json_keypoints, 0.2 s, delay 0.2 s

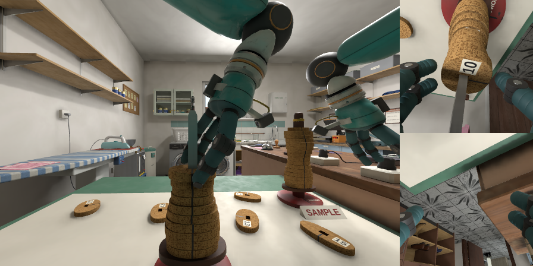R 477 -400 169, -14 -45 -88, 91 -40 6, 94, tips 0 -56 145, 12 55 146, -12 54 146. L 410 0 184, -1 47 -88, -98 -17 -8, 63, tips 0 40 145, 12 -39 147, -12 -40 146. Base. Head -1 0. Camera 192 -2 233, 100 -2 0, -2 -100 0
{"right": {"points": [493.5, -345.8, 275.0, 424.7, -376.7, 165.7, 528.4, -422.5, 172.5], "thumb": [0.0, -56.1, 145.2], "index": [11.5, 54.6, 146.4], "middle": [-11.5, 54.5, 146.4]}, "left": {"points": [411.4, -56.3, 289.8, 369.6, -7.5, 180.3, 450.6, 6.9, 186.9], "thumb": [0.0, 40.1, 145.0], "index": [11.5, -39.2, 146.9], "middle": [-11.5, -39.8, 146.5]}, "base": [0.0, 0.0, 0.000], "head": [-0.020, 0.000]}

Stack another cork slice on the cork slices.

{"right": {"points": [493.4, -345.8, 275.0, 424.5, -376.7, 165.7, 528.5, -422.6, 172.5], "thumb": [0.0, -56.3, 145.2], "index": [11.5, 55.0, 146.3], "middle": [-11.5, 54.6, 146.3]}, "left": {"points": [411.7, -66.8, 299.2, 369.6, -18.1, 189.7, 451.2, -3.6, 196.3], "thumb": [0.0, 40.7, 145.1], "index": [11.5, -39.9, 147.1], "middle": [-11.5, -39.7, 146.3]}, "base": [0.1, 0.1, 0.000], "head": [-0.020, -0.001]}
